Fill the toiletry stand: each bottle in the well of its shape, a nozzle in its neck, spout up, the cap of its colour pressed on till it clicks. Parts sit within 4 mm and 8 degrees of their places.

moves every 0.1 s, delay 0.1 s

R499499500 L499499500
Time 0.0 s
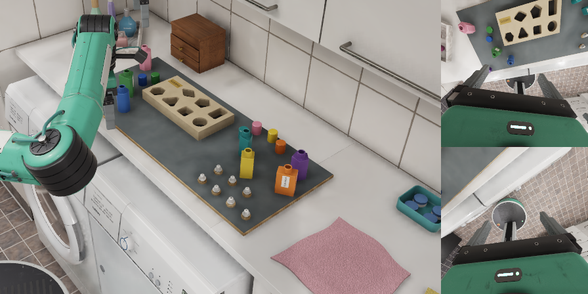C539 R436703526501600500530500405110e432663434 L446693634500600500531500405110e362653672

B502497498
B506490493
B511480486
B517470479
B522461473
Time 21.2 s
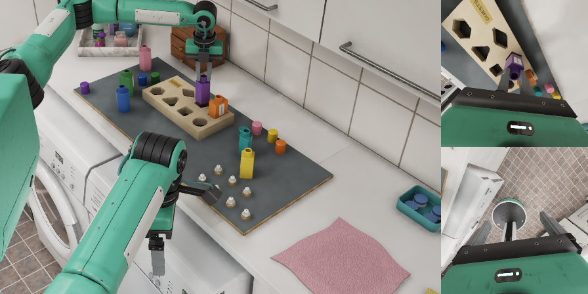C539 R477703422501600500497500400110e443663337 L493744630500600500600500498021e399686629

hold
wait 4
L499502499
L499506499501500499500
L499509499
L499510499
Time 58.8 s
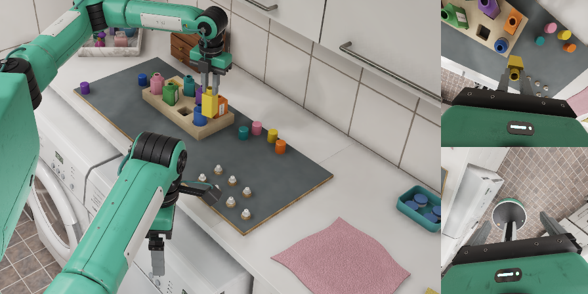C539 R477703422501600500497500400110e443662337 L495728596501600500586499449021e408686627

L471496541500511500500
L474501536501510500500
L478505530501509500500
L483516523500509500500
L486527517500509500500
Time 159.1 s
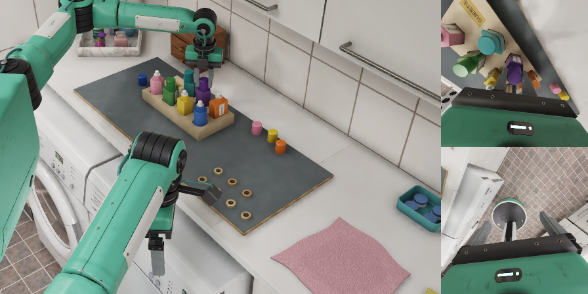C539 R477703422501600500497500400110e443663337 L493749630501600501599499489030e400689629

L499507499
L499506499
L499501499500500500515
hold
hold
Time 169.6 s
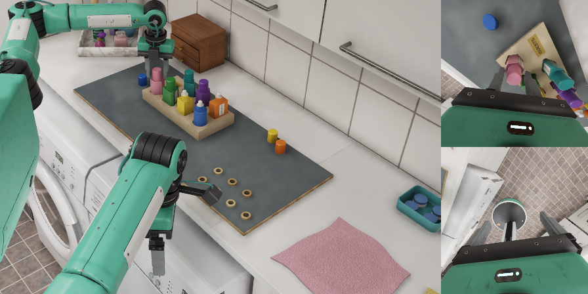C539 R477703422501600500497500400110e443663337 L455752645500600500599500489045e363697629

L499475499
L498470500
L496472503
L490481514
L484491525e492505498
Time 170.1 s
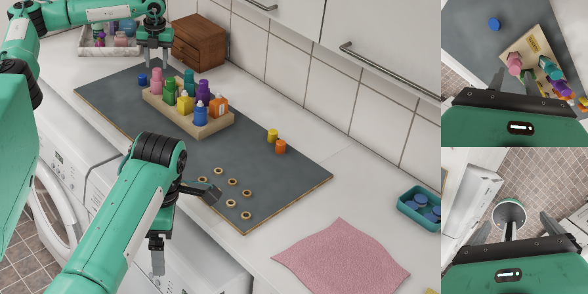C539 R477703422501600500497500400110e443663337 L454741646501600499599499489045e363697629

L481499530
L481504529
L482517526501500500500
L485529522
L487536519e495504499
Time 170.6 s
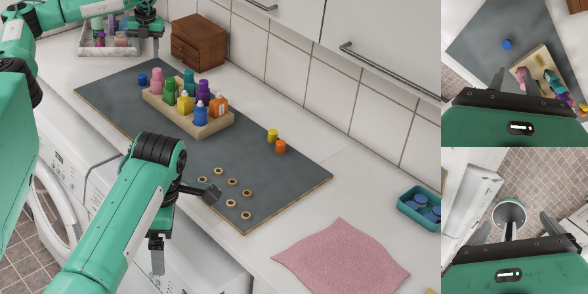C539 R477703423501600500497500400110e443663337 L445742660501600499599499489045e358698628

L488535517
L490530514
L493524509
L496518504
L498512501
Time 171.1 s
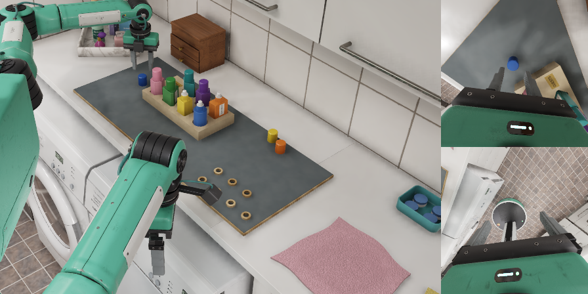C539 R477703423501600500497500400110e443663337 L440761669501600500599499489045e356699628

hold
L499501499
L499499499
hold
hold
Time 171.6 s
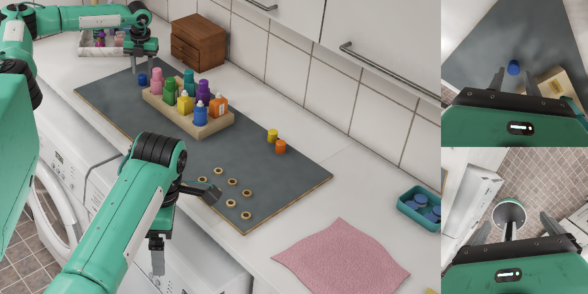C539 R477703422501600500497500400110e443663337 L440763669501600500599499489045e356699628

L499504499
L498511499e502503500
L498516499e502503500
L499517499e505503501
L499512499e504500501
L499505499
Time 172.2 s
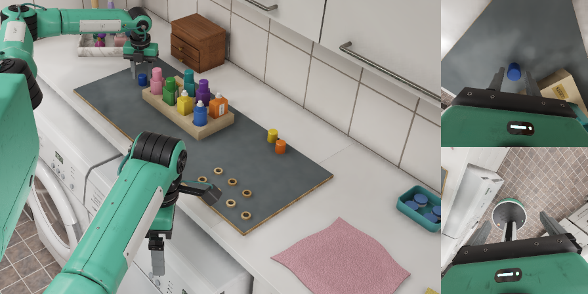C539 R477703422501600500497500400110e443663337 L439770669500600500599500489045e357700628

hold
hold
L499498499500500500460
L499499499500500500460
L500499499500500500466
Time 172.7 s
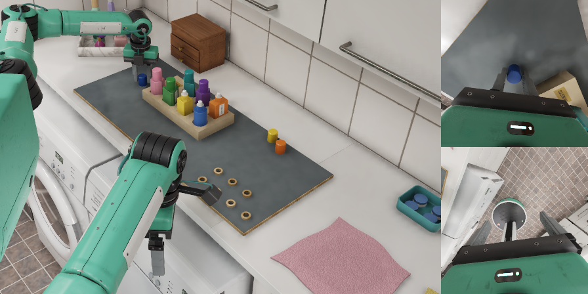C539 R477703422501600500497500400110e443663337 L439771669500600500599500489030e357699628

hold
L499496499
L501486495
L505473490
L511461483
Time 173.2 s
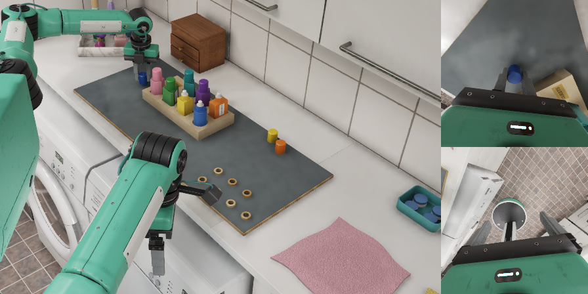C539 R477703423501600500497500400110e443663337 L440768668501600500599499489030e357699628

L515455479e506501501
L517453476
L516454477
L515461477
L516469476
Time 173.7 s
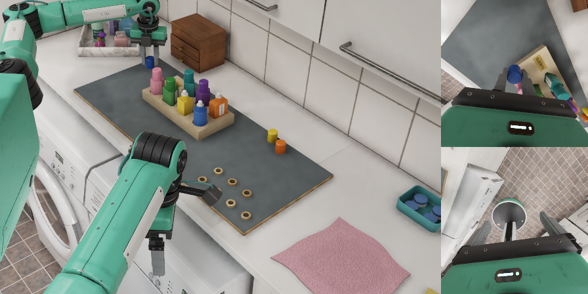C539 R477703422501600500497500400110e443663337 L450744656501600500599499489030e361698629

L521481470
L527491462
L531497456
L532498454
L531497455
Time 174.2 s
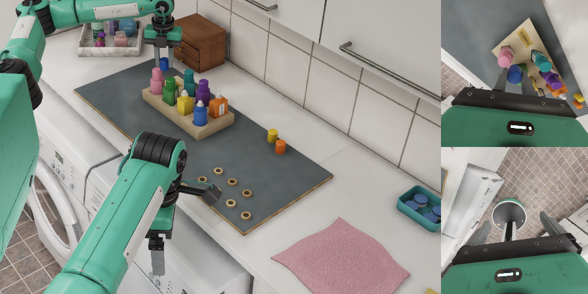C539 R477703422501600500497500400110e443663337 L463739640500600500599500489030e369695630

L531497455
L531497455
L531497455
L530497457
L527498461
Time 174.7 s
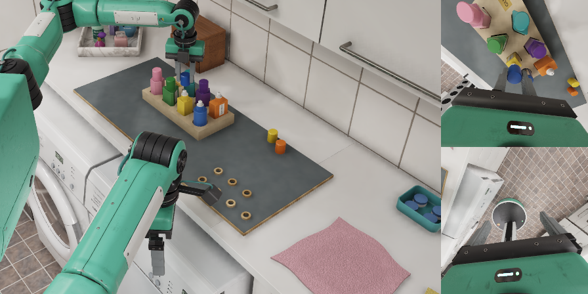C539 R477703422501600500497500400110e443663337 L482738615500600500599500489030e391690631

L522499467
L517501474e524493494
L511504484e516495496
L505506491e509496497
L501505496
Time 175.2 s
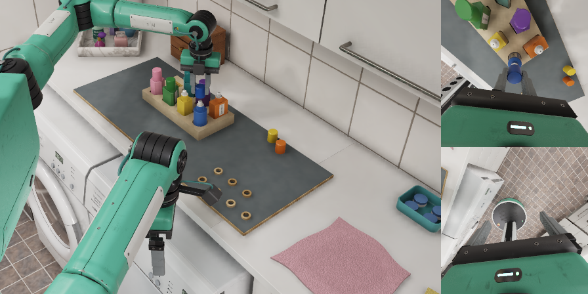C539 R477703422501600500497500400110e443663337 L491739605500600500599500489030e401687629

hold
hold
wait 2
L499504498
L499510497
L499512498
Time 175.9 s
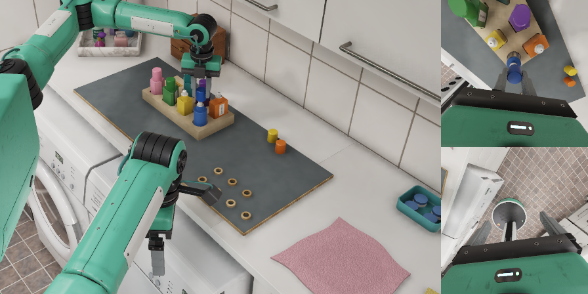C539 R477703422501600500497500400110e443663337 L491743604500600500599500489030e402687629

L499511499
L498510499
L498509499
L498507499
hold
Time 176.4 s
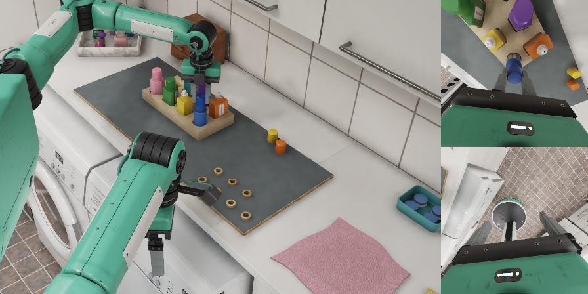C539 R477703422501600500497500400110e443663337 L491746603501600500599499489030e402688629

hold
hold
hold
L499493501
L499482501
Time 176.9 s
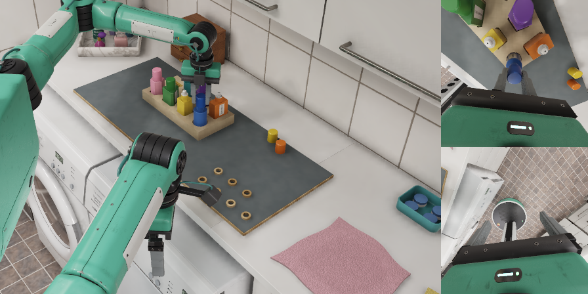C539 R477703422501600500497500400110e443663337 L491746603500600500599500489030e402688629

L499478500
L498487498
L498494498
hold
hold
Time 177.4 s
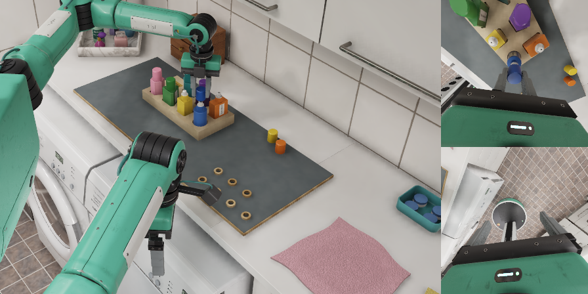C539 R477703422501600500497500400110e443663337 L491740604500600500599500489030e401687629

hold
hold
L499504499
L499509498499499500500
L499512498
L499511499499500500500
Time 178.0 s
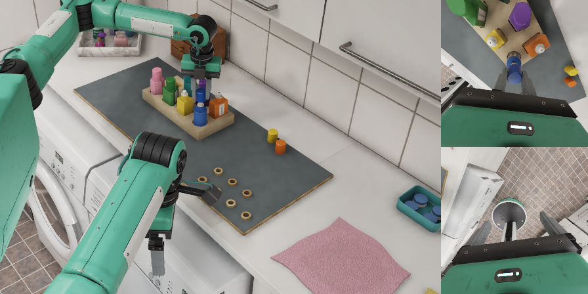C539 R477703422501600500497500400110e443663337 L491742603500600499599500489030e402688629

L499510499
L498509499
L498505499
hold
hold
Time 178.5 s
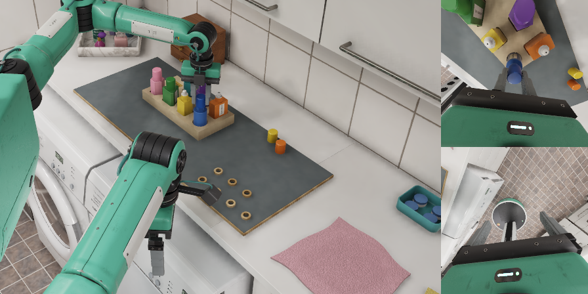C539 R477703422501600500497500400110e443663337 L491748603500600498599500489030e402688629

hold
hold
L499503499
L499509499
L499512499
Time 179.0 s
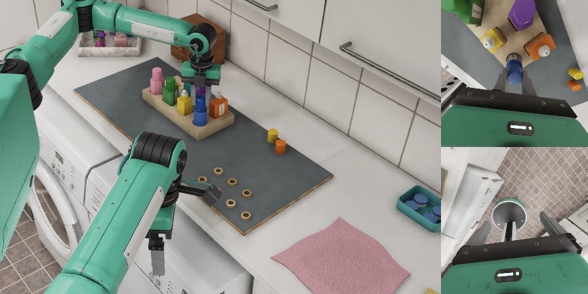C539 R477703422501600500497500400110e443663337 L491748603500600498599499489030e402688629

L499511499
hold
hold
L500499500
L500492500
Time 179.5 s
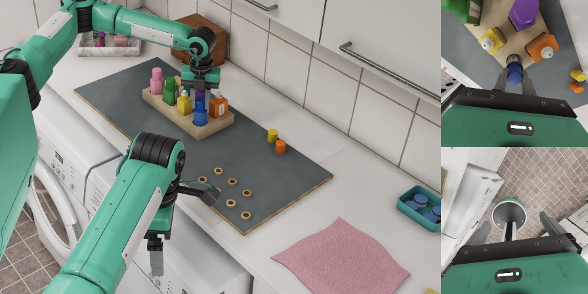C539 R477703422501600500497500400110e443663337 L491751603500600499599500490030e402689629

L500490499
hold
hold
hold
hold
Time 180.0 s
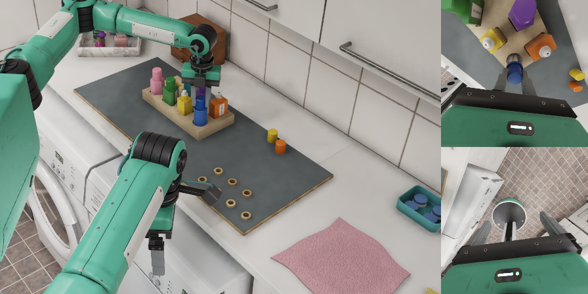C539 R477703422501600500497500400110e443663337 L491749603500600499599500489030e402689629

hold
L499502499
L499504499
L499504499
L500500499500500499515
